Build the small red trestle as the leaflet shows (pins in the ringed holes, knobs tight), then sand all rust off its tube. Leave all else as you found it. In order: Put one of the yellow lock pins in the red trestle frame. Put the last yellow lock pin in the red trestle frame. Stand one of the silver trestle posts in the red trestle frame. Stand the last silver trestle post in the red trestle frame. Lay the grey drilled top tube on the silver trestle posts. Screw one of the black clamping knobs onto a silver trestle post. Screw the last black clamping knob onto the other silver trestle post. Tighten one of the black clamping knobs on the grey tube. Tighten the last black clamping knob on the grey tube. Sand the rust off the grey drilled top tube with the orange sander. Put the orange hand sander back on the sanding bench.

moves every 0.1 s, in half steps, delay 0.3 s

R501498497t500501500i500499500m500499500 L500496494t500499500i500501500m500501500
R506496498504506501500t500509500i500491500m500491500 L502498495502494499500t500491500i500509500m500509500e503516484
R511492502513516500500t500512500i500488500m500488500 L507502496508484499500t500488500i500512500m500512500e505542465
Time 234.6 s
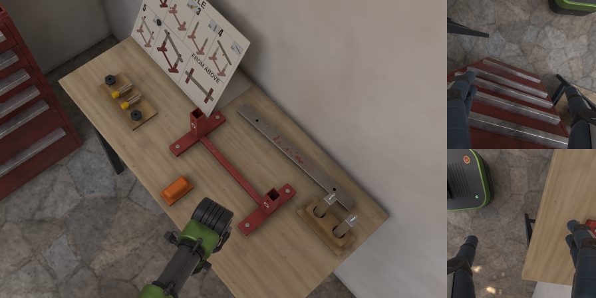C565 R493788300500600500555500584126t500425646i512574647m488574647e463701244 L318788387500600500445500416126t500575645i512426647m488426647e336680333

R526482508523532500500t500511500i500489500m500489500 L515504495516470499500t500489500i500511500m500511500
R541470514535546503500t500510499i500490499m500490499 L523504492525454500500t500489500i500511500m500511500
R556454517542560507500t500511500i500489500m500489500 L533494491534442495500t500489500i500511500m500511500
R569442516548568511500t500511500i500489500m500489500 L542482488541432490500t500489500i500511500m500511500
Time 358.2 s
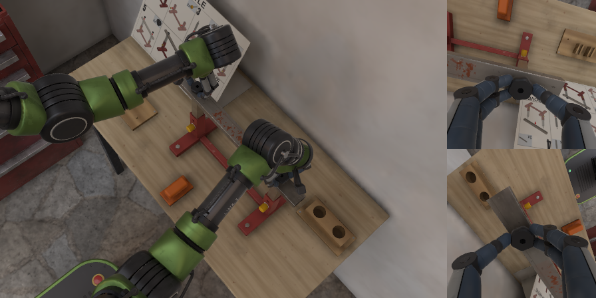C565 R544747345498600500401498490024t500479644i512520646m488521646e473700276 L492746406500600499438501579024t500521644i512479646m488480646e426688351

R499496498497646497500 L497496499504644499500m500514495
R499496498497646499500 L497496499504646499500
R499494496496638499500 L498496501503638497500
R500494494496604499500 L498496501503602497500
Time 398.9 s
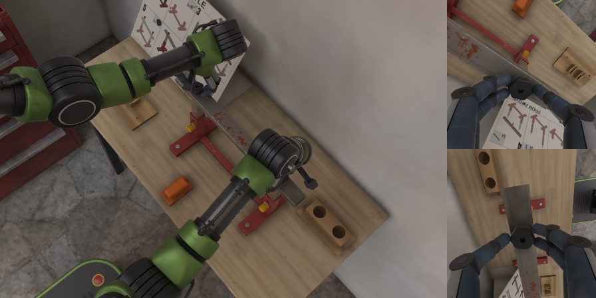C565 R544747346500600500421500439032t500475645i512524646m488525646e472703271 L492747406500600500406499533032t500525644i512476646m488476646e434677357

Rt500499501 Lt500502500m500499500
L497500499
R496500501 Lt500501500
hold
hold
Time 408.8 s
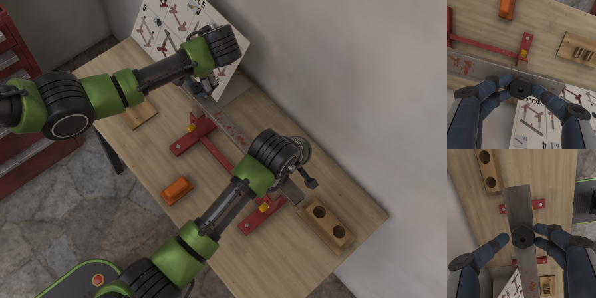C565 R544747346500600500421500438035t500473645i512526646m488526647e472703271 L492747406500600499433501574024t500521644i512479646m488481646e426689351

hold
hold
hold
L497496497502490499500t500484495i500513496m500510497
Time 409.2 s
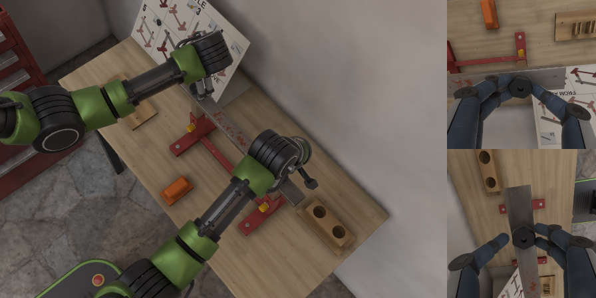C565 R544747346500600500421500438035t500473645i512526646m488526647e472703271 L492747406500600499443501582024t500521644i512478647m488481646e426689351

L497496497503482501500t500493498i500506498m500504499
L499498496503458501500t500501500i500499500m500499500
L499498498503434501500t500502500i500498500m500499500
L499498498500416500500t500503500i500497500m500498500
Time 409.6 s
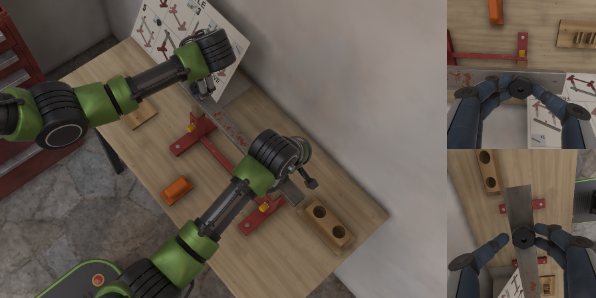C565 R544747346500600500421500438035t500473645i512526646m488526647e472703271 L492747406501600499438501578024t500521645i512479646m488481646e426688351

L497498499500412500500i500497500m500498500
L495496498501434502500
L493496498501460502500
hold
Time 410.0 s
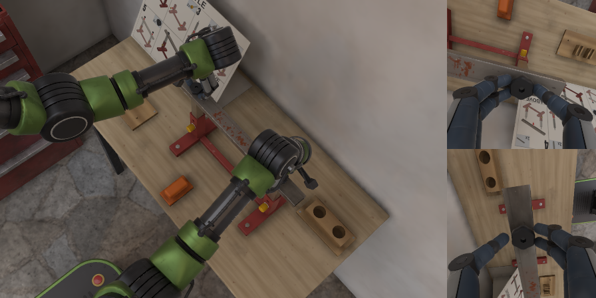C565 R544747346500600500421500438035t500473645i512526646m488526647e472703271 L492747406501600500416501554031t500526645i512476647m488479646e432681355

L495496498m500499500
Lm500498500
Lt500501500m500497500
Rt500503500i500496500m500496500 Lt500497501i500504500m500504500
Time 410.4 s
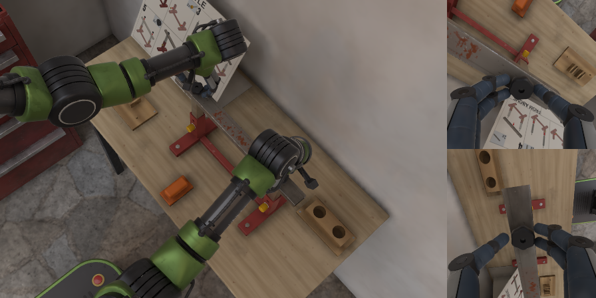C565 R544747346500600500421500438035t500473645i512526646m488526647e472703271 L492747406500600500406500533032t500526645i512475647m488477646e434677357

Rt500504500m500495500 Li500505500m500504500
Rt500504500i500496500m500495500 Lt500496500i500505500m500504500
Rt500504500i500496500m500495500 Lt500501500i500505500m500504500
Rt500499500i500496500m500501500 Lt500501500i500501500m500505500
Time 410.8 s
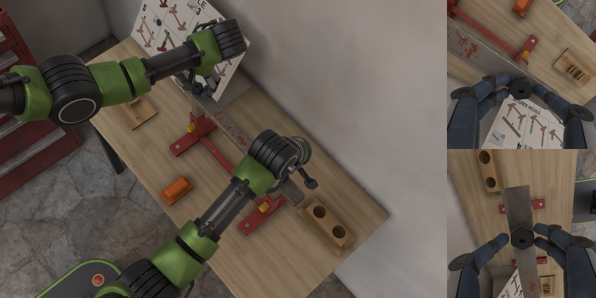C565 R544747346500600500421500438033t500474645i512525646m488524647e472703271 L492747406500600500406500533031t500525645i512476647m488477646e434676357

Ri500496500m500500499 Lt500493498i500505498m500503499
R497500499t500506498i500497499m500494498 Lt500481493i500512495m500511496
Rt500517494i500489496m500486496 Lt500473488i500519493m500518493
R497498499500504500500t500522491i500485494m500482494 L497496497499504498500t500479492i500515495m500515495
R497498497500528500500t500520492 L497496497499528498500i500516495
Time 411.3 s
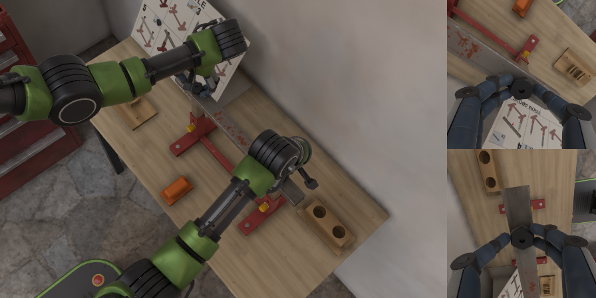C565 R544747346500600500421500438028t500476645i512520647m488522646e472703271 L492747406500600500406500533025t500523645i512480646m488480646e434676357

R497498497500556500500t500521492i500484494m500482494 L497496497500556500500
R497498497500578500500t500523491i500482494m500479493 L497496497500578500500m500515494
R497498499500590500500t500526489i500481493m500477492 L497496497500590500500t500477490i500518493m500516493
R496496501501594497500t500527488i500483493m500475490 L497496497500596500500t500474489i500521492m500518493
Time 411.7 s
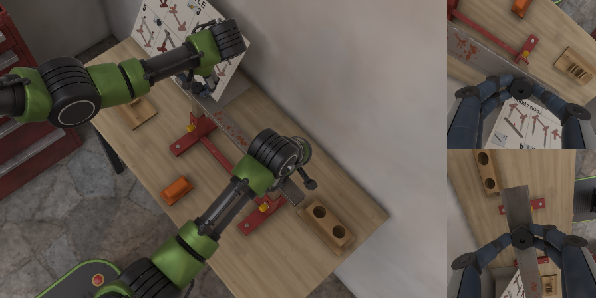C565 R544747345500600500415500447024t500478644i512518645m488521646e472703271 L492747406500600500410501543024t500522645i512480646m488481646e432680356

R497496503501598497500 L497496499502598499500t500472487i500523491m500520492
R497496503499598498500t500526488 L497496497503598501500i500524490m500519492
R499496504499594498500 L494498496503594501500i500525489m500516493
R499496504499570498500m500472489 L492498494501570502500i500527489m500514494
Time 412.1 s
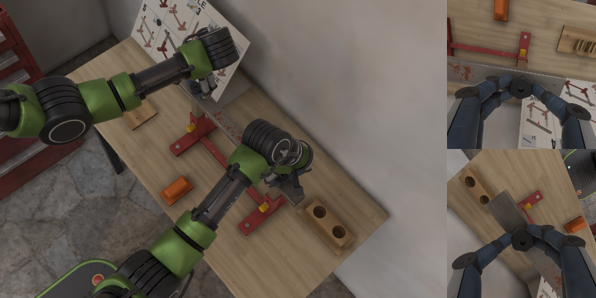C565 R544747344499600500400499491022t500479644i512516645m488523647e473701276 L492747407501600499439501579023t500521644i512479647m488484646e426688351

R500494506501544496500m500474491 L489498493501544502500i500525490m500514493
hold
hold
R501494510
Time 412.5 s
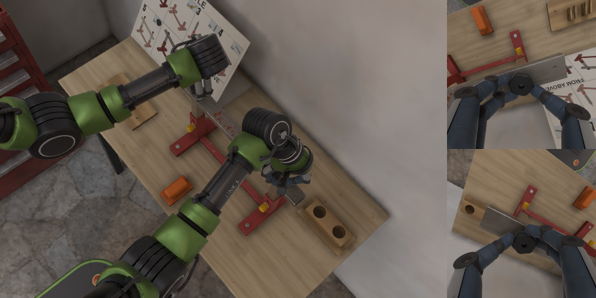C565 R544748344499600499405499530019t500482643i512513644m488524647e475697280 L493747407501600500474500597019t500520644i512478647m488489644e421694348

hold
R496496499500500500500 L496498499500500500500
hold
hold
hold
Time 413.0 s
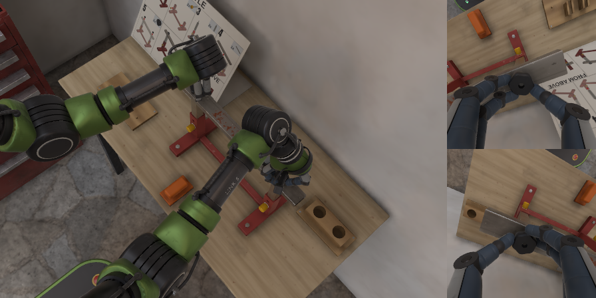C565 R544748344499600499406500533019t500482643i512514644m488525647e475697281 L494747407501600501477500597019t500520644i512478647m488490644e420695347

hold
R496498499500500500500 L496498499500500500500
hold
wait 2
R497498499500500500500 Lt500476489i500528490
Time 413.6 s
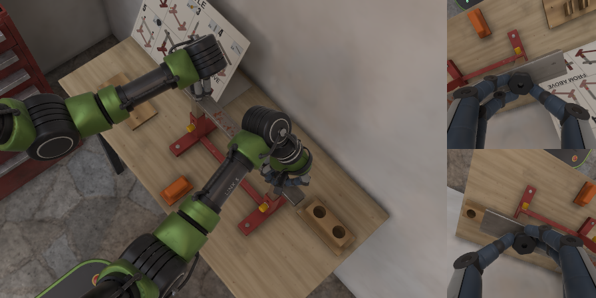C565 R544748343499600499405499532019t500482643i512512644m488525647e475697280 L494747407501600500477500597018t500519643i512476647m488490644e421694348

hold
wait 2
Rt500520491i500490496m500477492 Lt500479491i500524491m500509496
Rt500509497i500496499m500490498 L497498499t500491497i500511497m500504498
Rt500499500i500501500m500501500 Lt500501500i500499500m500499500
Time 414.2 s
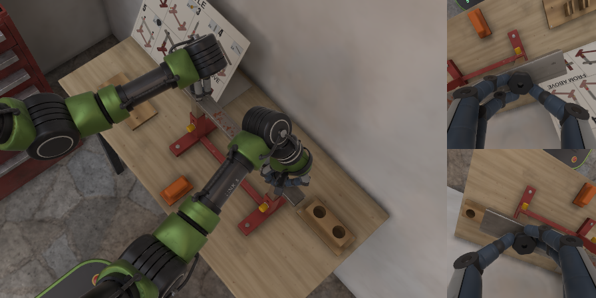C565 R544748343498600499405498531020t500482643i512513645m488525647e475697280 L494747407501600500477500597019t500519644i512475647m488490644e421694348

Rt500498500i500502500m500502500 Lt500502500i500498500m500498500
Rt500497500i500503500m500503500 Lt500503500i500497500m500497500
Rt500497500i500503500m500503500 Lt500503500i500497500m500496500
Ri500503500 Lt500503500i500497500m500496500
Rt500499500m500500499 Lt500501500i500499500m500496500
Rm500499500 Li500501500
Rt500499501i500505501 Li500501500
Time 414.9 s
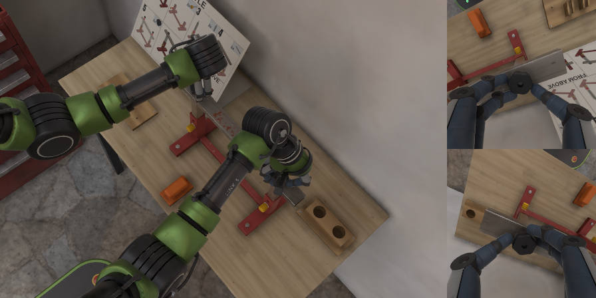C565 R544748343498600499405499532028t500478643i512517645m488529647e475697280 L494747407501600500477500597027t500523644i512471647m488486644e421694348

R497498499500498500500t500497501i500507501m500498500 L497498499500498500500
R499496504503468497500t500496502i500507502 L492498496498466501500
R502496512503428497500i500505501 L485498494498426501500m500501500
R503494514503422497500t500498501i500503501 L485496494501420502500
R503496509501444497500t500499500 L488496496501442502500m500502500
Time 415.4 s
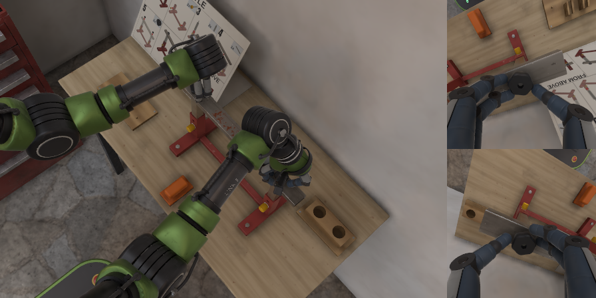C565 R544748343498600499405499531032t500476644i512522645m488528647e474697280 L494747407501600500476500597029t500523644i512472647m488483644e421694348

R501496504501472497500t500499500
Ri500501500 Lt500498499m500504499
Lm500505499
hold
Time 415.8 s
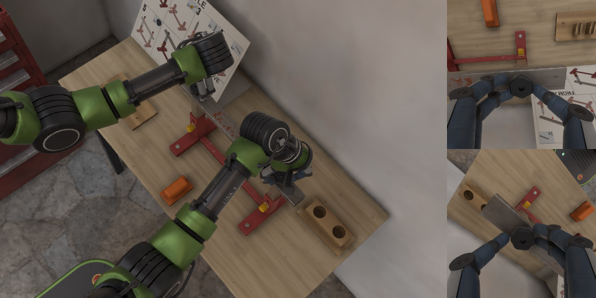C565 R544747345500600500400500497036t500473645i512526646m488527647e473700277 L492747406500600500444500583030t500524644i512472647m488482644e425690350

Rt500502500i500498500m500497500 Lt500503502i500504500m500498502
Rt500505500i500495500m500494500 Li500507499m500497502
L495498498i500507499m500497501
Rt500505500i500495500m500497499 Li500507499
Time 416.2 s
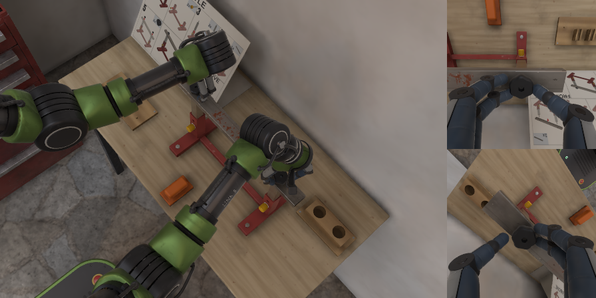C565 R544747345500600500400500494036t500473645i512526647m488527647e473700276 L492747406500600500442500581030t500524644i512472647m488481645e426689350

Rt500505500i500495500m500500499 Lt500501500i500505500
Rt500502499i500498499m500497499 Lt500491497i500506498m500507498
R497498499t500513495i500490497m500487497 Lt500480493i500514495m500516495
Rt500520491i500484494m500481494 Lt500471487i500522490m500523491
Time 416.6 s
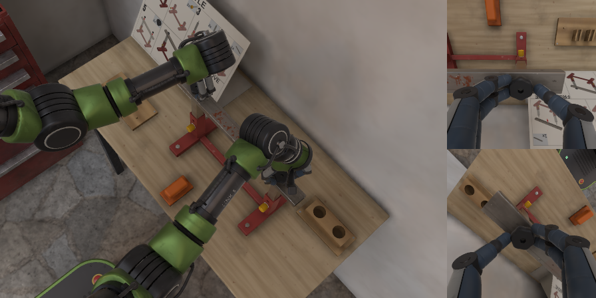C565 R544747345500600500400500494027t500478646i512522647m488523647e473700277 L492747406500600500442500581032t500527646i512478647m488477646e425689350

R497496499500502500500 L496496501500502500500t500478491i500518493m500519493
R497496497500522500500t500520492 L497496499500522500500t500481493i500516494m500517494
R497496497500548500500t500519492 L497496499500548500500t500478491i500519493m500520493
R497496497500572500500i500485495 L497496499502572499500t500477490i500520492m500521492
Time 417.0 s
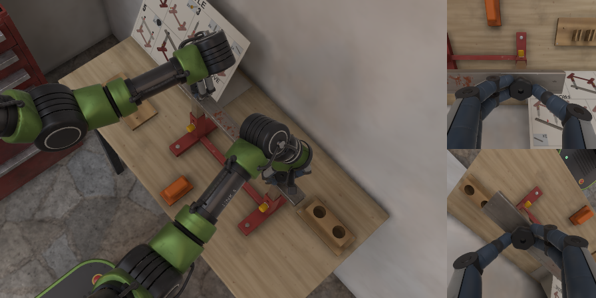C565 R544747345500600500400500495024t500479645i512520646m488522646e473700277 L492747406500600500442500582024t500522644i512480646m488480646e425690350

R497496499500584500500t500522491i500483494m500480493 L496496499502584499500t500476489i500521491
R497496499499590498500t500524489i500481493m500477492 L496496499502590499500
R499496503499592498500t500527487i500482492m500474490 L496498499500590500500
R499496504499572498500i500484493m500473489 L496498499500572500500t500475489
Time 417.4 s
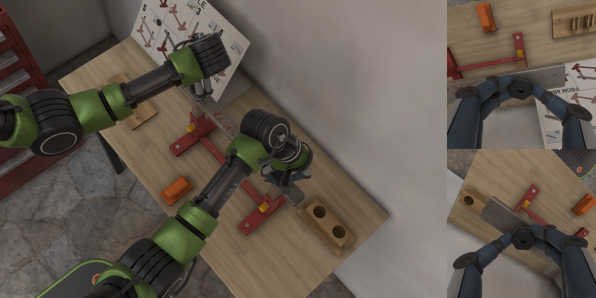C565 R544747345499600500403499524023t500480644i512518646m488523647e474697280 L492747406500600500468500595024t500522644i512480646m488482646e421694348

R502494506499546498500i500486494m500471489 L491498499500546500500i500523490m500516493
Ri500485493m500473490 L489498499
R504494507501510497500 Li500525490m500513494
hold
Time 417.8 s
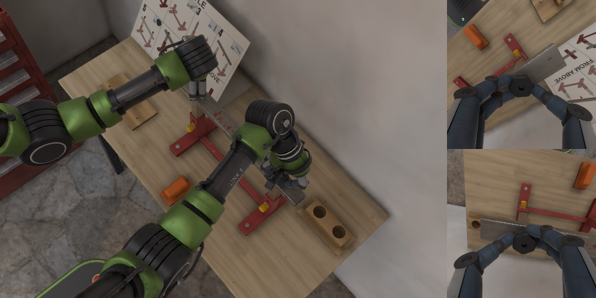C565 R544748344499600500420499559019t500483643i512513644m488525647e477692285 L493747406500600500507500600023t500522644i512478646m488486645e416698346

hold
R496498499500500500500 L496498501500500500500
hold
R496498501
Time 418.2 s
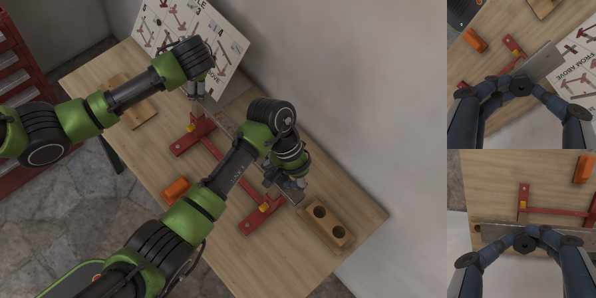C565 R544748344499600500422499562019t500483643i512513644m488526647e478692286 L493747406501600500510500600023t500522644i512478646m488485645e415699346

Ri500489496m500472490 L494498500
hold
R496498499 L496498501500500500500
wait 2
L496498499
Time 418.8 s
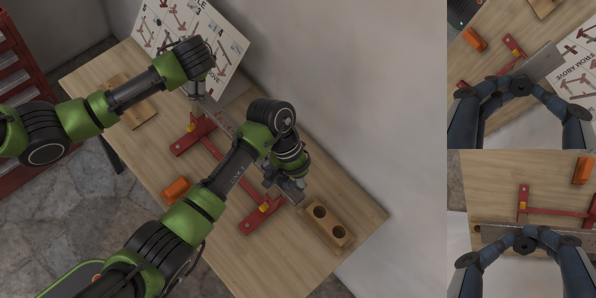C565 R543748343498600499421499562017t500483643i512510643m488525647e478692285 L493747406501600500508500600023t500522644i512478646m488485645e416698346

R497498499i500493497 L497498499500500500500
hold
hold
hold
Rt500522489i500494497 Lt500477490i500524490
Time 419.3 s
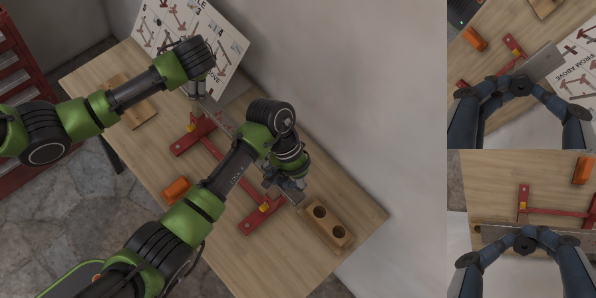C565 R543748343499600500422499562016t500484643i512509643m488525647e477693285 L493747406501600500507500600022t500521644i512478646m488485645e416698346

Rt500511496i500497499m500486497 Lt500489496i500512496m500506497
Rt500499500i500501500m500500501 Lt500501500i500500501m500499500
Rt500498500i500502500m500501500 Lt500502500i500499500m500498500
Rt500498500i500503500m500502500 Lt500503500i500498500m500497500
Rt500497500i500504500m500503499 Lt500503500i500497499m500496500
Rt500492501i500514502m500506499 Lt500506501i500495500m500489501
Rt500490501i500518502m500505499 Lt500505501i500496500m500488501
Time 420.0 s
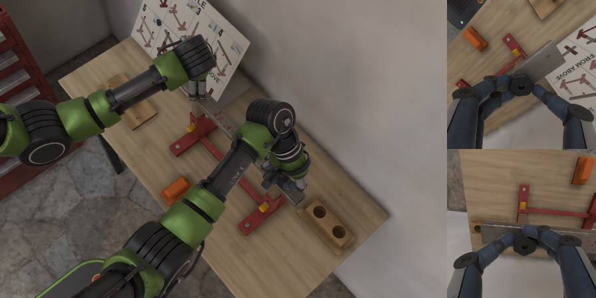C565 R543748343499600500421499562021t500481643i512511643m488528648e477693285 L493747406501600500507500600028t500524644i512476647m488483645e416698346

R497498499i500517503m500501500 Lt500503501m500491501
Rt500496501i500508502m500497500 L497498499t500501501m500496501
Rt500498501i500502501
hold
